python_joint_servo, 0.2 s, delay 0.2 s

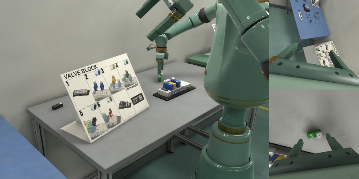R joints 35 71 -61 84 -126 75 -2, 365 -505 75, 0 -1 -100, -11 -99 1, 78. L joints 0 75 47 134 120 -118 -78, 361 423 511, 72 2 -69, 35 -87 34, 110. Torso joints 495. Base. Camera 284 1147 624, 14 -91 -38, -99 -15 0
right.servo_j([0.611, 1.244, -1.065, 1.472, -2.197, 1.302, -0.043])
right.gripper.move(0.078)
left.servo_j([-0.007, 1.303, 0.822, 2.339, 2.099, -2.066, -1.366])
left.gripper.move(0.110)
torso.move(0.495)
base.move(0.000, 0.000, 0.000)

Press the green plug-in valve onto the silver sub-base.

right.servo_j([0.569, 1.163, -1.072, 1.351, -2.187, 1.215, -0.052])
right.gripper.move(0.067)
left.servo_j([-0.007, 1.301, 0.823, 2.339, 2.100, -2.067, -1.366])
